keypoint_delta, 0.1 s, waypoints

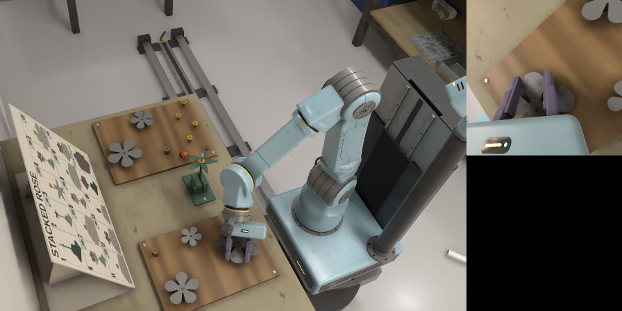R 123 1144 574, -5 69 -72, -100 1 9, 36. Camera 1166, 9 79 61, 99 -11 0

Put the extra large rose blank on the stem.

R499499501492500500508500499
